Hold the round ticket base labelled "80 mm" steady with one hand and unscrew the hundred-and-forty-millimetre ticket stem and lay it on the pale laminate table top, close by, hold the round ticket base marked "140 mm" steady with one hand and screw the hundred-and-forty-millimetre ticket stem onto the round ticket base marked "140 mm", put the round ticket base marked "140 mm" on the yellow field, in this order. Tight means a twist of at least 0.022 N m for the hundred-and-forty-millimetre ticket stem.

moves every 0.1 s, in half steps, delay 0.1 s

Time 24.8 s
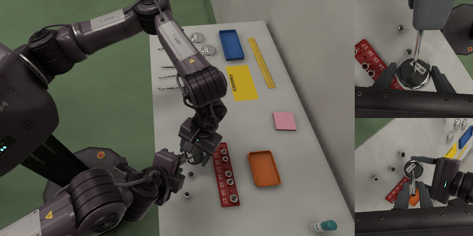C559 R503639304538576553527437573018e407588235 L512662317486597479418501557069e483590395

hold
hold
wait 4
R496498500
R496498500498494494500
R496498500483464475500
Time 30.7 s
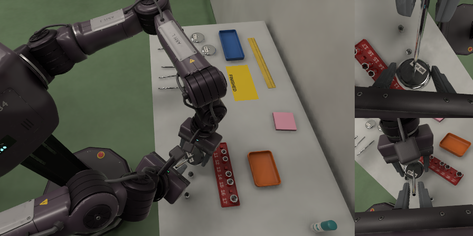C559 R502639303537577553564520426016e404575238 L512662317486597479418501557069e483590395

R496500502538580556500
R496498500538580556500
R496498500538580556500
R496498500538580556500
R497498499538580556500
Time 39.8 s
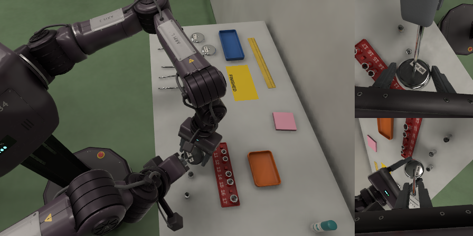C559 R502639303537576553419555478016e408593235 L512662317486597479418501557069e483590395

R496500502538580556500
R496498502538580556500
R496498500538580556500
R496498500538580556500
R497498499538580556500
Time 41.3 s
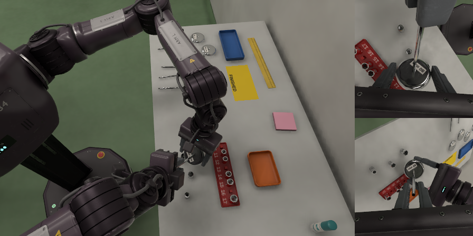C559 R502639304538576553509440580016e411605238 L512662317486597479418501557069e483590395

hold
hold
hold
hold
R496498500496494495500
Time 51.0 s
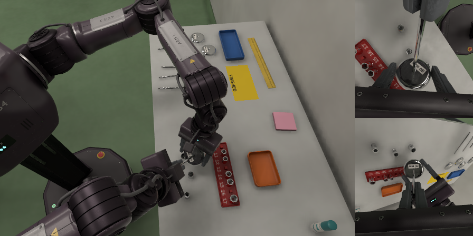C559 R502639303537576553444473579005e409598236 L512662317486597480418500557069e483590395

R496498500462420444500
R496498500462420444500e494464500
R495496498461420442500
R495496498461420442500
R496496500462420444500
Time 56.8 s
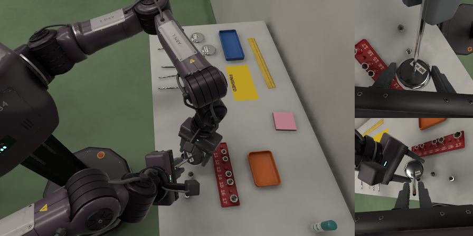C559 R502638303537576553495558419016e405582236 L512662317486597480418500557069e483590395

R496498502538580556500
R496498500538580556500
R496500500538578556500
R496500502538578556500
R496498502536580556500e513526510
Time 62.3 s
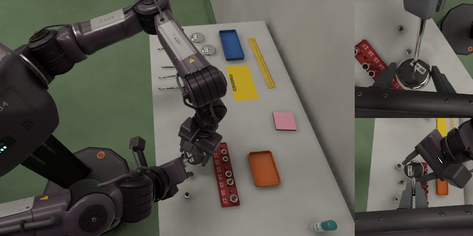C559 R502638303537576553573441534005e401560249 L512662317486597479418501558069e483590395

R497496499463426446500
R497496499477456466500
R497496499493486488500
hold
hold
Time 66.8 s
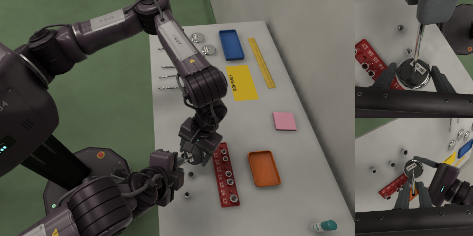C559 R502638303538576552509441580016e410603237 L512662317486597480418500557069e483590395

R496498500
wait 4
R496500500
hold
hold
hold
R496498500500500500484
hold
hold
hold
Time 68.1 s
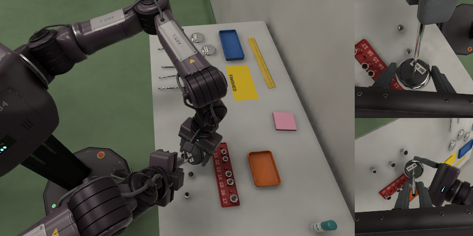C559 R502639303537577552509441580012e410603237 L512662317486597480418500557069e483590395

hold
hold
R497498499492482486500
R497498499477448464500
R496498500466428449500
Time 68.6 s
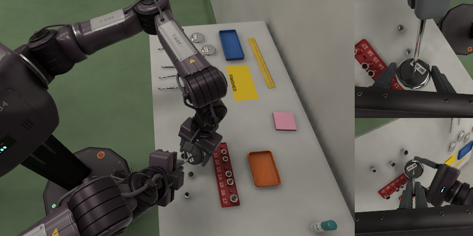C559 R502639303537576553495445583005e410601236 L512662317486597480418500557069e483590395

R496496500462422444500
R495496498461420442500
R496496500461420442500
R497498499461420442500e493464499
R497496499462420444500
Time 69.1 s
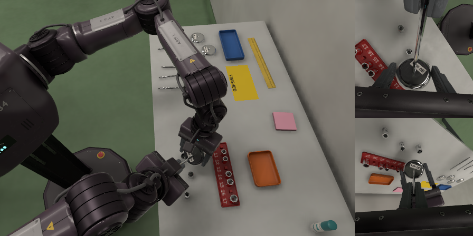C559 R502639303538576553420498560005e408593235 L512662317486597480418500558069e483590395

R495496498462420444500
R495496498461420442500
R495498498461420442500
R496496500462420444500
R496496500462422444500e494460511
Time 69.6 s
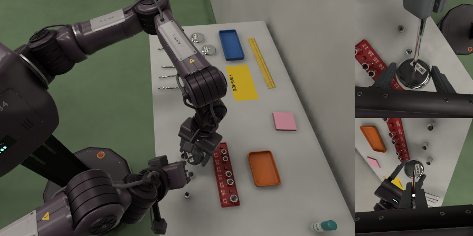C559 R502638303537576553418554480005e406585235 L512662317486597479418501558069e483590395

R496496500461422442500
R495496498461420442500
R497496497461420442500
R497498499462422444500
R497496499462422444500
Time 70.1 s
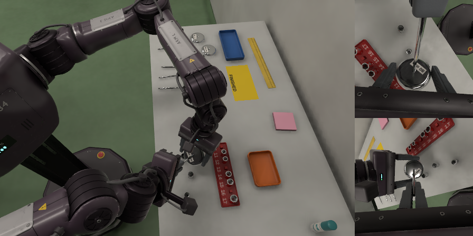C559 R502638303537576553493559420005e403574238 L512662317486597479418501558069e483590395

R496496500461420442500
R496496500461420442500
R496496500462420444500
R497496497462420444500
R497498497464420444500e499472529
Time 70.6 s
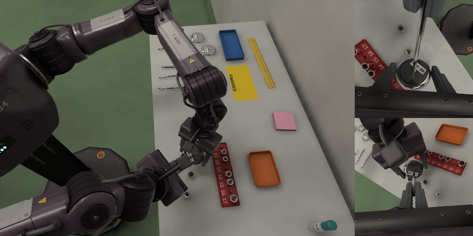C559 R502638303537577552574509434005e402566243 L512662317486597479418500557069e483590395

R495498498462420444500
R496496500461420442500e502482525
R496496500462422444500e505496511
R497496497462422444500e505504502
R497498497461420442500e504504505
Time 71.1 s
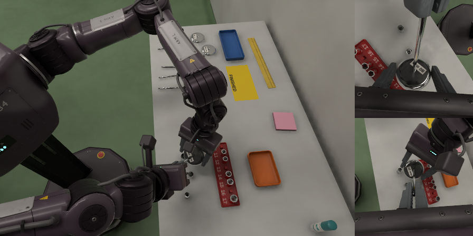C559 R502638303537576552587451509005e401561248 L512662317486597479418501558069e483590395

R497498497461420442500
R497496499461420442500
R496496500469438457500
R496496500485472480500
hold
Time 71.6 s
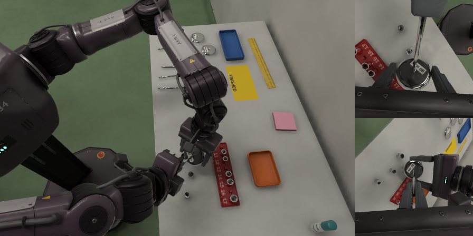C559 R502638303537577552531436571005e401558253 L512662317486597479418500557069e483590395

hold
R497498497502500499511
hold
hold
hold
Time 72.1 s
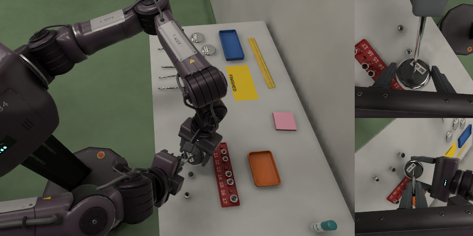C559 R502638303537576553530436571005e401558253 L512662317486597480418500557069e483590395

hold
hold
R496498500502506504500
R496498500516536524500
R496498502532566545500
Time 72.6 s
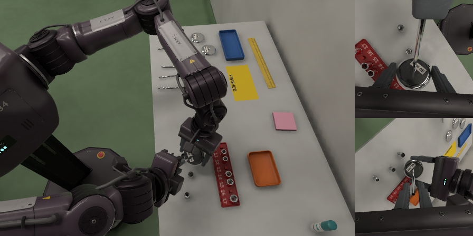C559 R502638303538576552536436568016e401559251 L512662317486597480418500557069e483590395

R497500499537578554500
R497498499538580556500
R496498500538580556500
R496498500538578556500
R496498500538580556500
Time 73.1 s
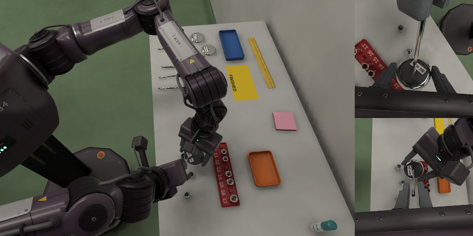C559 R502638303537576552591459495016e401566243 L512662317486597480418500557069e483590395

R497498499538580556500
R497498499538580556500
R497498499538580556500
R496500502537580554500
R496500502537580554500
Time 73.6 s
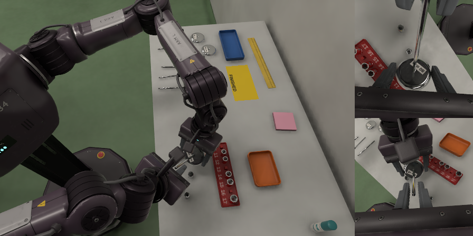C559 R502638303537576553564520426016e403575238 L512662317486597480418500557069e483590395

R496498500538580556500
R496498500538580556500
R497498499538580556500e513530499
R497498499538580556500
R496498502538580556500
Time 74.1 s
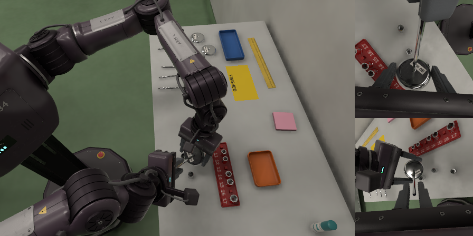C559 R502638303538577552477562425016e405584235 L512662317486597480418500557069e483590395

R496500502538580556500
R496500500538580556500
R496498500538578556500
R496498500538580556500
R496498500538580556500
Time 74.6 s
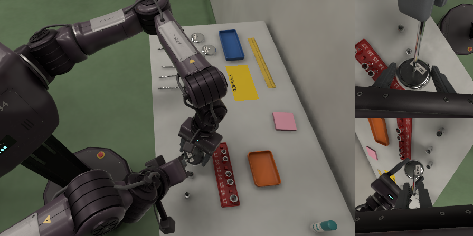C559 R502638303537576553412547494016e408594235 L512662317486597480418500557069e483590395

R497498499538580556500e510524509
R498500501538580556500
R496500502538580556500
R496498500538580556500
R496498500538580556500e508520510
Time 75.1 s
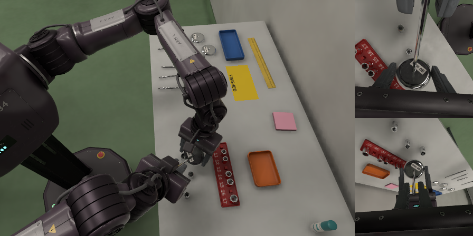C559 R502638303537576553429487569016e410602236 L512662317486597480418500557069e483590395

R496500500538580556500e505508507
R496498500538580556500e503500503
R496498500537574552500e503502503
R496498502524546531500
hold
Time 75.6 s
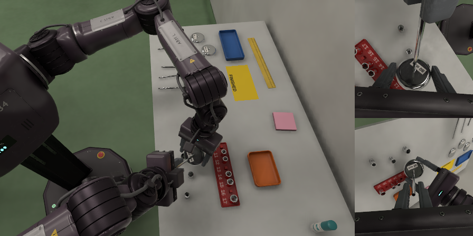C559 R502638303538576553506441581016e410604237 L512662317486597480418500557069e483590395

R496498500501502502500
hold
hold
R496498500499500498484
hold
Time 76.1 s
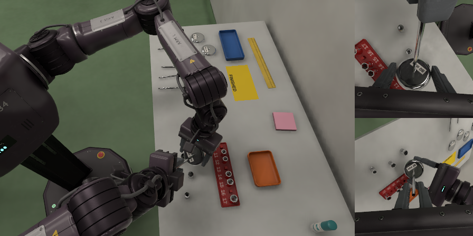C559 R502639303538576553509440580016e410604237 L512662317486597480418500557069e483590395

R497498499
hold
hold
hold
R496498500498494496500
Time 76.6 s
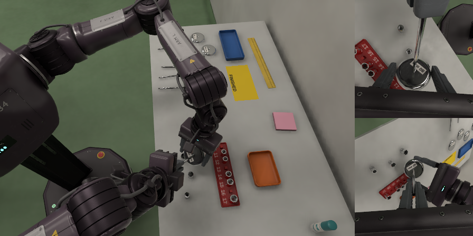C559 R502639303538576552509441580005e410603237 L512662317486597480418500557069e483590395

R496498500484466476500
R496498500468436455500
R496496500463422446500
R496496500462420444500
R495498498462420444500e496464500
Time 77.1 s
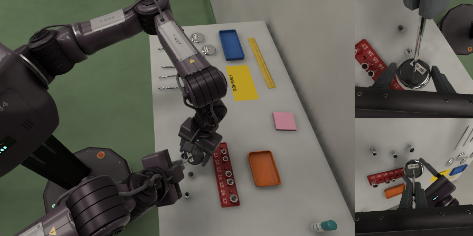C559 R502638303538576553452467581005e409599235 L512662317486597479418500557069e483590395

R495498498462420444500
R495496498459420443500
R495496498459420443500
R496496500462420444500
R495498498462420444500
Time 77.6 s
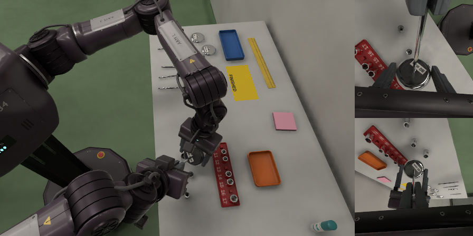C559 R502638303537576553407529523005e407589235 L512662317486597479418500557069e483590395

R497496497461420442500e492460506
R497496497461420442500
R496496500461422442500
R496496500461422442500
R497496499462420444500
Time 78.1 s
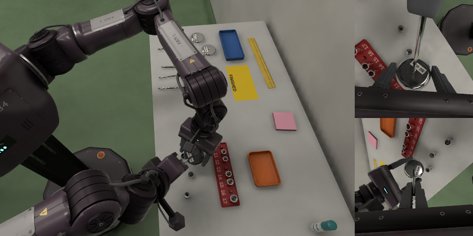C559 R502638303537576553449564443005e404579236 L512662317486597479418500558069e483590395

R497496499461420442500
R497496497461422442500
R495496498462422444500
R496496500461420442500e496466521
R497496499461420442500
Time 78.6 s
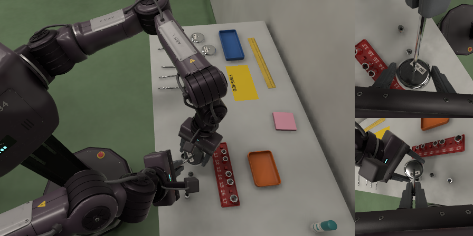C559 R502638303537577552538539416005e402570240 L512662317486597479418500557069e483590395

R497496499462420444500
R497498499462420444500
R495498498462420444500
R495496498462422444500
R495496498462420444500
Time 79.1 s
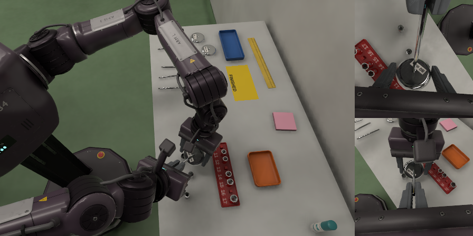C559 R502638303537576553592478467005e401562246 L512662317486597479418500558069e483590395

R496496500461420442500e503496512
R496496500461420442500e503504503
R497498497462420444500
R497498497462420444500e504492520
R496496500465428447500
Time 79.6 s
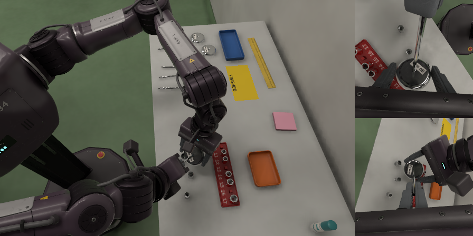C559 R502638303537576553560437549005e401560250 L512662317486597480418501558069e483590395

R496496500477456466500
hold
R497496497499498498500
hold
hold
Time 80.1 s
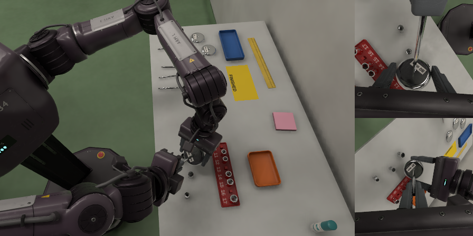C559 R502638303537576553530436571005e401558252 L512662317486597479418501558069e483590395

R496498500500500500511
hold
hold
hold
R496498500503506503500
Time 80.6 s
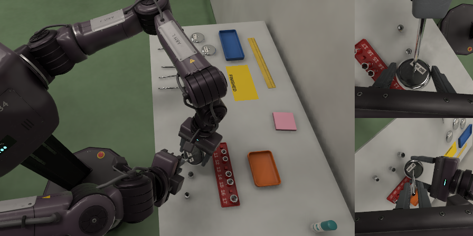C559 R502638303537576553530436571016e401558252 L512662317486597480418500557069e483590395

R497498499516536524500
R497498499532566545500
R496498500537578554500
R496500500538580556500
R496498500538580556500
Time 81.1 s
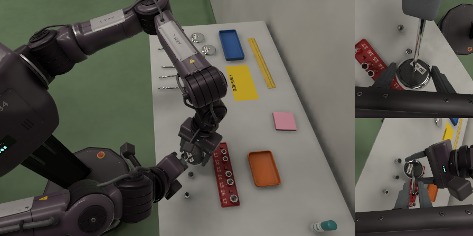C559 R502638303538576552577443529016e401563246 L512662317486597480418500557069e483590395

R497498499538580556500
R497498499537580554500
R497498499538580556500
R496498500538578556500
R496500500538580556500
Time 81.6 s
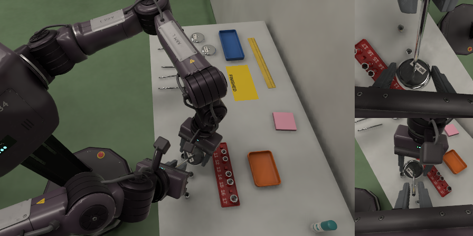C559 R502638303537577552585494448016e402571239 L512662317486597480418500557069e483590395

R496500500538580556500
R496498500538580556500
R497498499538580556500
R498498501537580554500e512530497
R496498502537580554500
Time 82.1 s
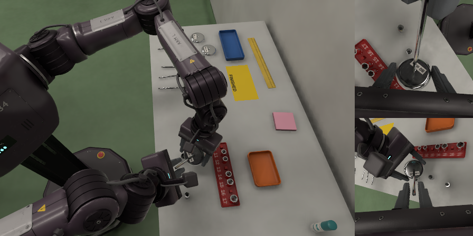C559 R502638303537576553514552415016e404580236 L512662317486597480418500557069e483590395

R496498500538580556500
R496500500538580556500
R496500502538580556500
R496498502538578556500
R496498500538578556500
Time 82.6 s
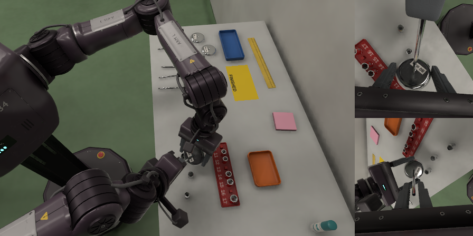C559 R502638303538576552430560462016e407590235 L512662317486597480418500557069e483590395

R497498499538580556500
R497498499538580556500e509524505
R496498500538580556500
R496500500538580556500
R496500502538580556500
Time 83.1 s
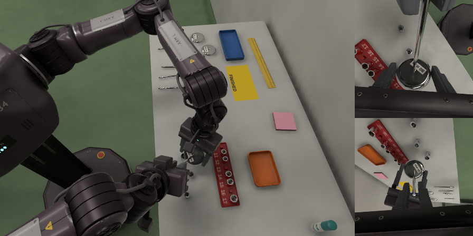C559 R502638303538576553411513544016e409598235 L512662317486597480418500557069e483590395

R496498502538580556500
R496498500538580556500
R496498500538580556500e507510506
R496498500538580556500e502492504
R497498499537574552500e503498503
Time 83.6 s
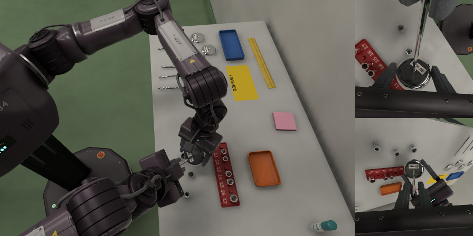C559 R502638303538576552475454585016e410603237 L512662317486597480418500557069e483590395

R496500500524546531500
hold
R496498500501502502500
hold
hold
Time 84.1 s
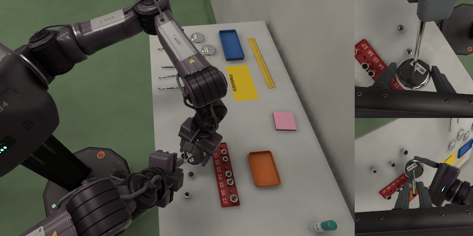C559 R502638303538576553509441580016e410604237 L512662317486597480418500557069e483590395

R497498499500500500484
hold
R496498500
hold
hold
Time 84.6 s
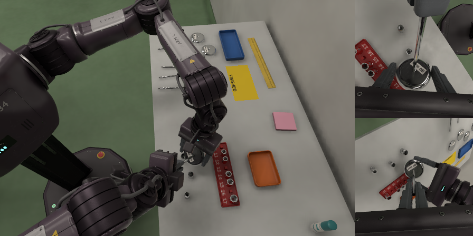C559 R502638303537576552510441580005e410604237 L512662317486597480418500558069e483590395

hold
R496498500498494494500
R496498500483466475500
R496498500468436455500
R496496500463422446500
R496496500462420444500e494464496
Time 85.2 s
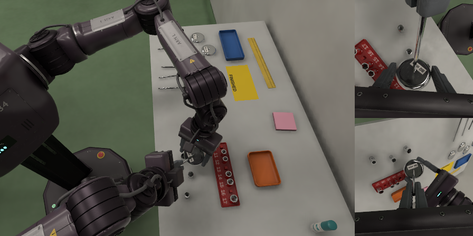C559 R502638303538576553469457585005e409600236 L512662317486597480418500558069e483590395

R496498500462420444500
R495498498462420444500
R495498498461420442500
R495496498461420442500
R497496499462420444500
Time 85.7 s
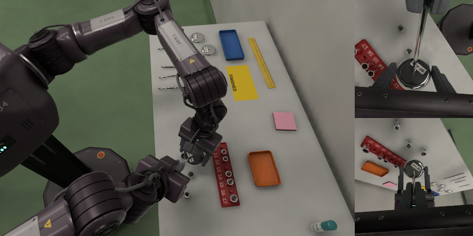C559 R502638303538576553410518539005e407591234 L512662317486597480418500558069e483590395

R497496499462420444500
R496496500461420442500e495460509
R495496498461420442500
R495496498461422442500
R496498500462422444500
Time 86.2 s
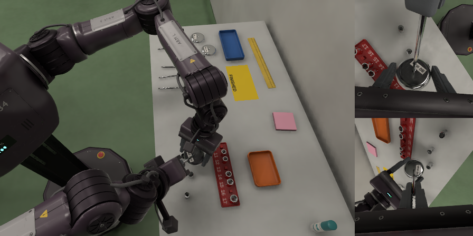C559 R502638303537576553435562457005e404581235 L512662317486597479418500557069e483590395

R497496499462420444500
R497496499461420442500
R497496499461420442500
R495496498461420442500
R495496498461422442500e493466520
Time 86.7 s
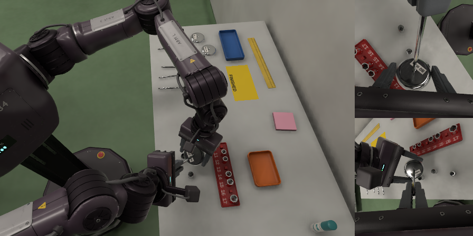C559 R502638303537577553521548415005e403572239 L512662317486597479418500557069e483590395

R497496499464422444500
R497496499462420444500
R497496499461420442500
R496498500462420444500
R495498498462420444500
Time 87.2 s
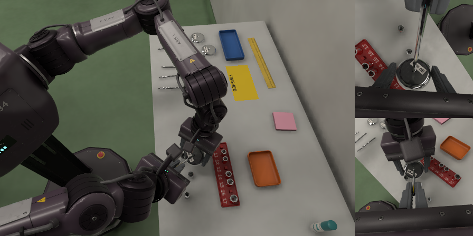C559 R502638303537577552587490453005e401564245 L512662317486597479418500558069e483590395

R495498498462420444500
R495496498462420444500e503492514
R496496500462422444500e505502502
R497498499461422442500
R497498497461420442500e504492520
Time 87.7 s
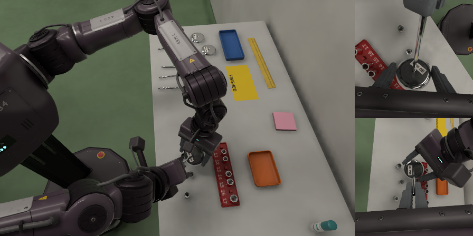C559 R502638303537576553573441534005e401560249 L512662317486597479418501558069e483590395

R496496500463426448500
R496496500478454468500
R496496500493484488500
hold
hold
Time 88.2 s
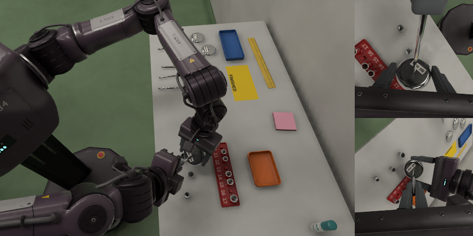C559 R502638303537576553530436571005e401558252 L512662317486597479418501558069e483590395

R497498497500502500511
hold
hold
R496496500
hold
hold
